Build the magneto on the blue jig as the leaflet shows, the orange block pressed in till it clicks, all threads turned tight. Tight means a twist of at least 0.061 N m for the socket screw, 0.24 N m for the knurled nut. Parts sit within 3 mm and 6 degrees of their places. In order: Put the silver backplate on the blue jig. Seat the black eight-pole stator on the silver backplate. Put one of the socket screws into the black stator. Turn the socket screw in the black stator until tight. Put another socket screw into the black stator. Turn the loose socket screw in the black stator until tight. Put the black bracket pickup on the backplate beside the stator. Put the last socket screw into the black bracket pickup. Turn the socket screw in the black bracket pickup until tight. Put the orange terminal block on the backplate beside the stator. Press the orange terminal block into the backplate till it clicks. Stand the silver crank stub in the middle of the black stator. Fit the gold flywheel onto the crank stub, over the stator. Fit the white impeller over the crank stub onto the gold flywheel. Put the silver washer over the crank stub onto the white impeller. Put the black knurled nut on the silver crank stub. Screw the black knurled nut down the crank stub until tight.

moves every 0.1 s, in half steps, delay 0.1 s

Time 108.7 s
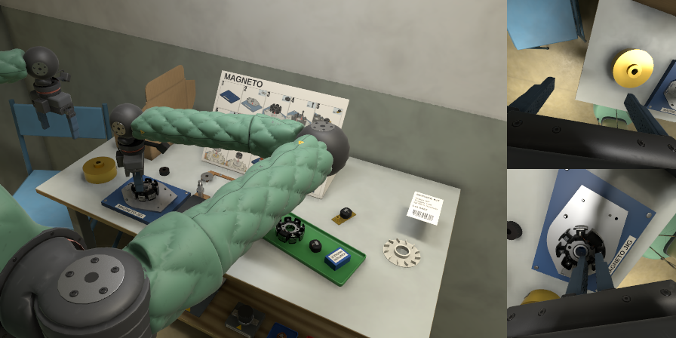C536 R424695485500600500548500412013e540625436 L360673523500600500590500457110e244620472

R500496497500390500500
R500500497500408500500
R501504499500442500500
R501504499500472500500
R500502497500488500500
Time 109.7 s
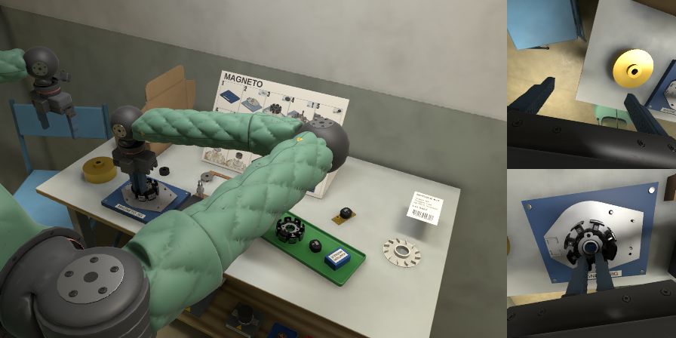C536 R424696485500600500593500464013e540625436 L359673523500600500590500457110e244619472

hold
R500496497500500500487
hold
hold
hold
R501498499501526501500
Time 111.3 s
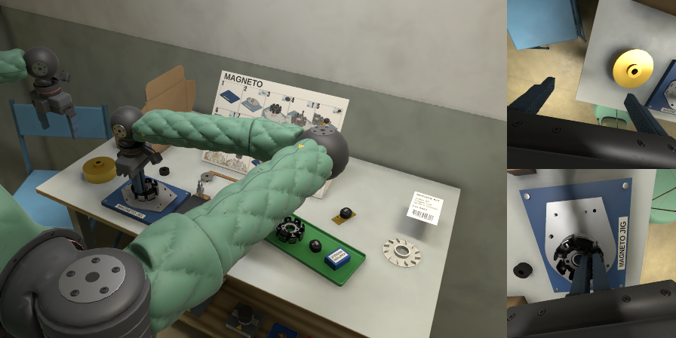C536 R424696485500600500440500420006e540630436 L359673523500600500590500457110e244620472

R501496499500610500500
R500496497501608499500
R500496497501612499500
R500496497500608500500
R500496497500610500500e496518501
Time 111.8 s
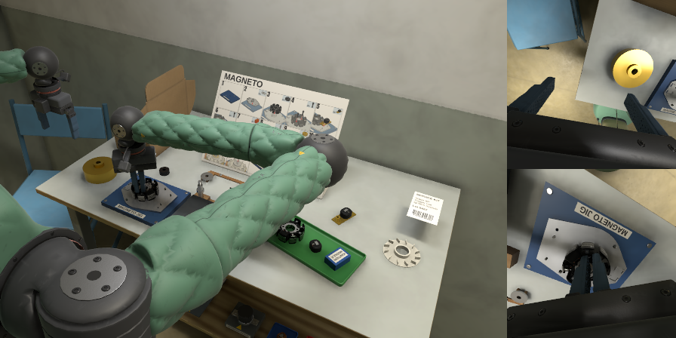C536 R424696485500600500400500509006e540635435 L359673523500600500590500457110e244620472

R500496497500606500500
R500496497500578500500
R502496496500534500500
hold
hold
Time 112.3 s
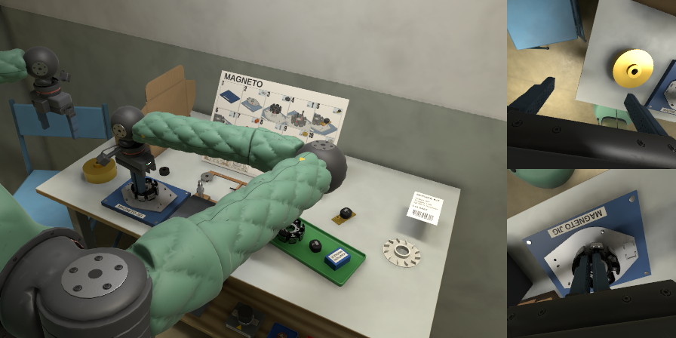C536 R424696485500600500420500560006e540637435 L359674523500600500590500457110e244620471

R500496497500500500510
R500496497500500500507
hold
hold
R503498497500498500500
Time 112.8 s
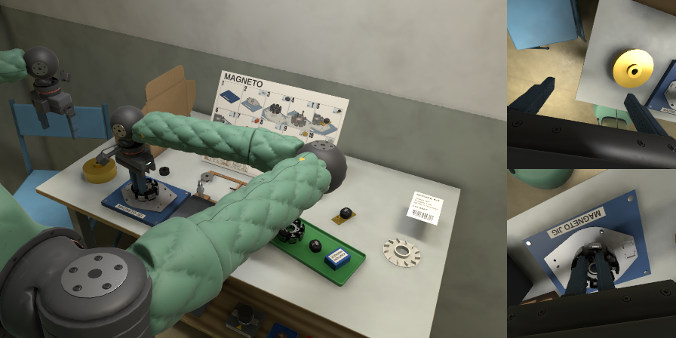C536 R424696485500600500420500560013e540637435 L359673523500600500590500457110e244620472

R501492499500484500500
R501486499500462500500
R501486499500434500500
R500492497500410500500
R500496497500396500500
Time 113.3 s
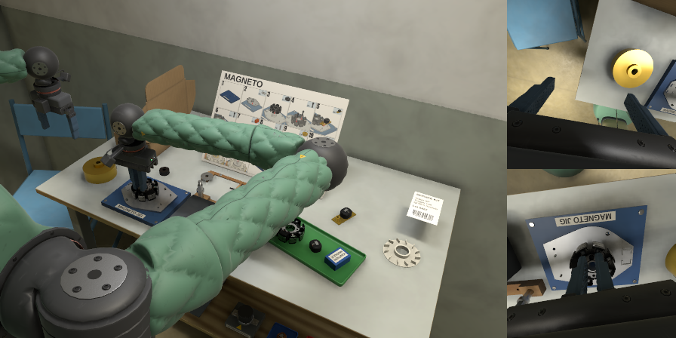C536 R424694485500600500400500508013e540635435 L359674523500600500590500457110e244620472

R500498497500390500500e497482506
R500498497500392500500
R501496499501394501500
R501496499501394501500
R501496499500390500500
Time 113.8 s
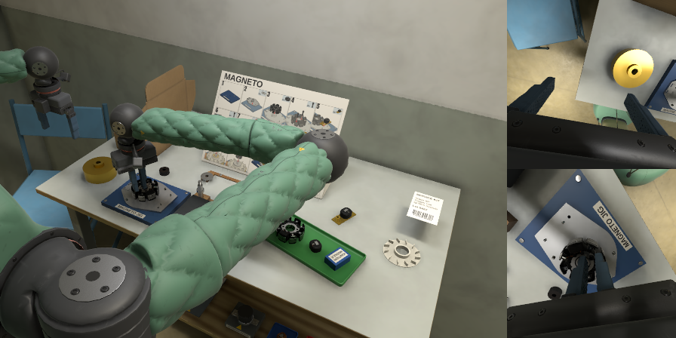C536 R424694485500600500440500420013e540630436 L359673523500600500590500457110e244620472

R500498497500390500500
R500498497500390500500
R500498497500394500500e494488505
R500496497500394500500
R500496497500390500500
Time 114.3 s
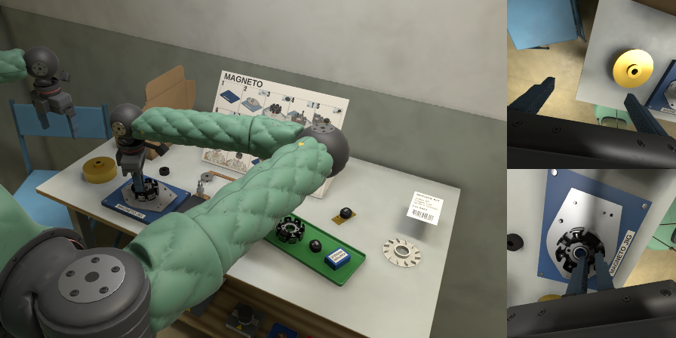C536 R424694485500600500535500406013e540626436 L359673523500600500590500457110e244620472

R500498497500390500500
R501498499500390500500
R503498497500406500500
R502502496500436500500
R500504497500466500500
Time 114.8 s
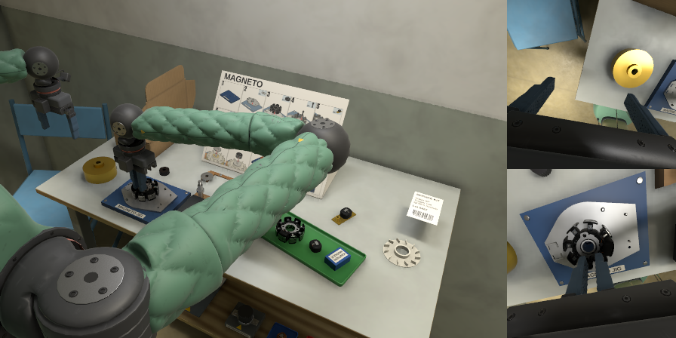C536 R424695485500600500591500458013e540625436 L359674523500600500590500457110e244620472

R499504499500486500500
hold
R500500497
hold
hold
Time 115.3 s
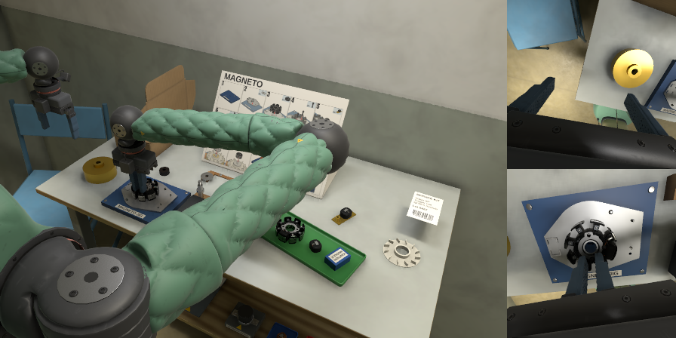C536 R424696485500600500593500463013e540625436 L359673523500600500590500457110e244620472

hold
R501498499500500500487
hold
R500498497
hold
R500498497501518501500
R500498497501558501500
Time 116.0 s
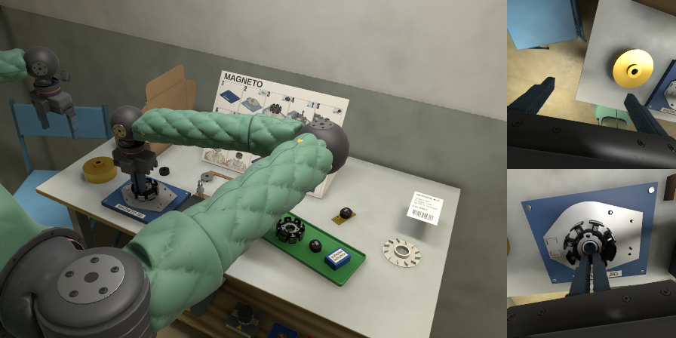C536 R424696485500600500593500462006e540626436 L360674523500600500590500457110e244620472

R502498496500594500500e499512501
R502498496500606500500
R502498496500610500500
R502498496500610500500
R500498497500612500500
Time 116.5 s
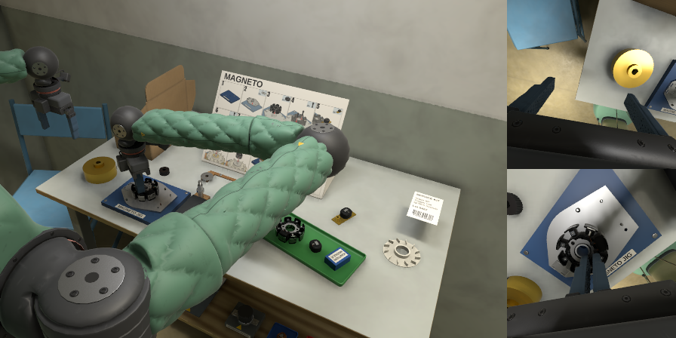C536 R424696485500600500521500402007e540629436 L359674523500600500590500457110e244620472

R502498496500610500500e494516503
R502498496500612500500
R503498497500610500500
R500498497500610500500
R500498497500610500500e493514504
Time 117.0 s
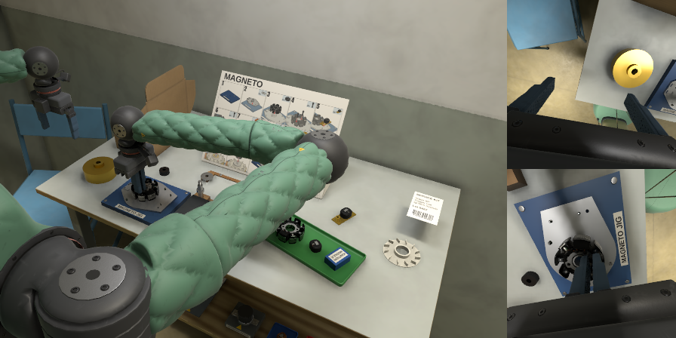C536 R424696485500600500428500431007e540633435 L359674523500600500590500457110e244619472

R500498497500610500500
R500498497500610500500
R501498499501610499500
R501498499501608499500
R501498499500610500500
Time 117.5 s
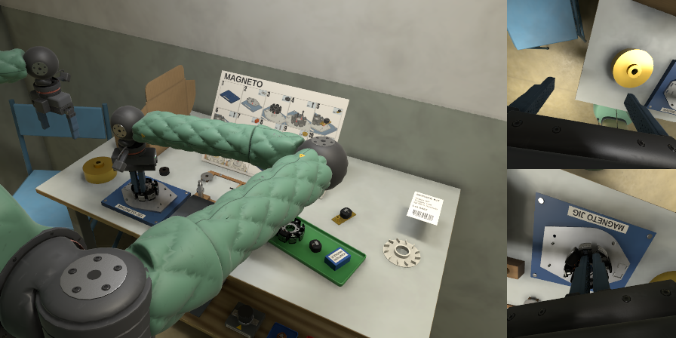C536 R424696485500600500403500525007e540637435 L359673523500600500590500457110e244620472

R500498497500584500500
R502498496500542500500
R500498497500512500500
hold
hold
